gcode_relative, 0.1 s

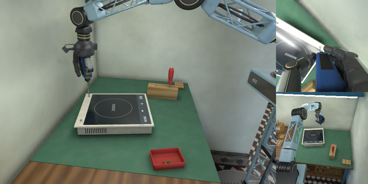R 964 -186 208, 6 -8 -99, 58 -81 10, 36, tips 0 -28 175, 30 13 174, 0 31 178, -30 29 178. Base. Camera 685 741 557, 0 -90 -43, -100 -2 4

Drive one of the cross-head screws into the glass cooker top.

G91 G1 X0.0 Y0.0 Z0.0 A0.0 B0.0 C0.0 S20.6
